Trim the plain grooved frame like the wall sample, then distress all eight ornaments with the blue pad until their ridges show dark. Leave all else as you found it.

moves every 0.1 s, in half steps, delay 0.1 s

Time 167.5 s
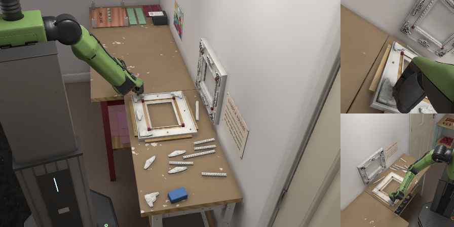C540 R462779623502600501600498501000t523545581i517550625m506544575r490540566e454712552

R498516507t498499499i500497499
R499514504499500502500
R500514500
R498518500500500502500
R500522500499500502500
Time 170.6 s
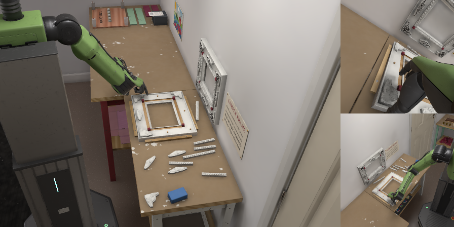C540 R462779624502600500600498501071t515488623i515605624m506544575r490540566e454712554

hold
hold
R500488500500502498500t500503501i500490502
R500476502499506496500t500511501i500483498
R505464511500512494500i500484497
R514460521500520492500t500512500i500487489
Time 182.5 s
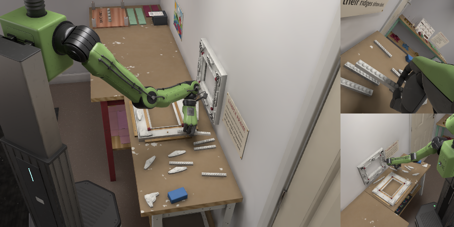C540 R530773547489599491514492401003t518534606i518559608m507544563r490543556e475707531

R498500503 B512501571
B512501576
B512501577
B512501573
B511501564
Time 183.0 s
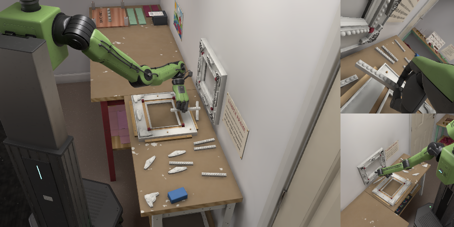C540 R521773588491599488536492407003t518534606i518559608m507544563r490543556e472705565

B509500552
B507500538
R495496497 B505500521
R501498494
R506502495
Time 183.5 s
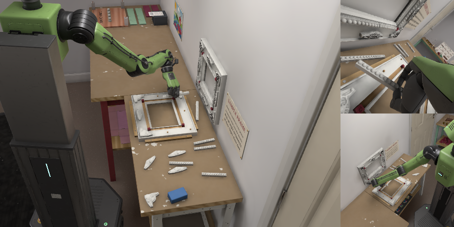C540 R511773612493599487549492413003t518534606i518559608m507544563r490543556e467705579

hold
hold
R497498502
hold
hold
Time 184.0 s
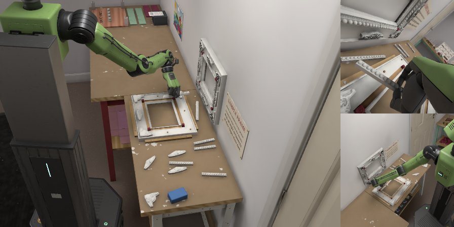C540 R512773611493599487549492413003t518534606i518559608m507544563r490543556e468705579

hold
R463494524498514504500
R422488546496526508500
R402492554492532509500
R408504541489532509500
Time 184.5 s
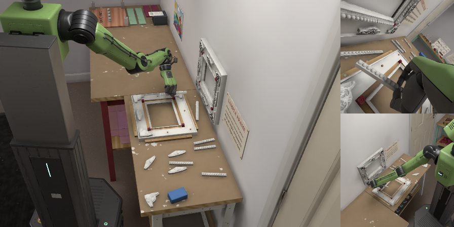C540 R502772617488598486539492408003t518534606i518559608m507545563r490543556e462703588

R410516527488528504500
R415520515488522501500
R442516504493512501500
hold
R497500500500502500500
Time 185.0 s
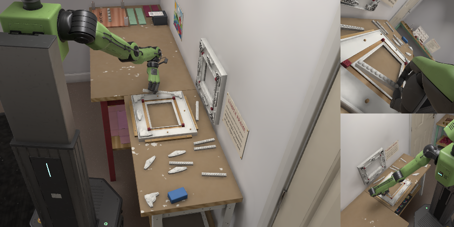C540 R483775622482597481521485403003t518534606i518559608m507545563r490543556e455699599

R503500500
hold
hold
hold
hold
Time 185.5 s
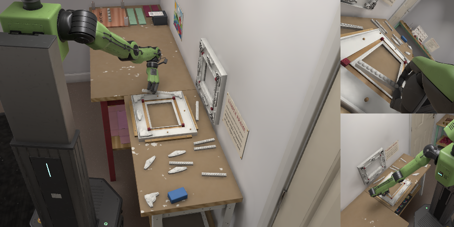C540 R483776622482597481521485403003t518534606i518559608m507545563r490543556e455698600

R502500499
hold
R502500499t499505498i501493497
hold
R500500500
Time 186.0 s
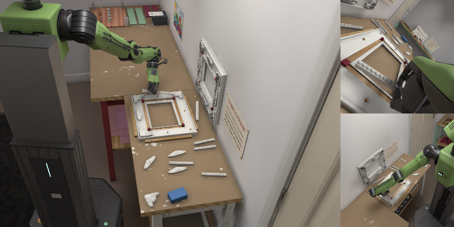C540 R483776622482597481521485403003t517534606i518559608m507545563r490543556e455698600

hold
R502506499504500495500
R505522496509502483500
R507536492516504472500
R507540489521506468500
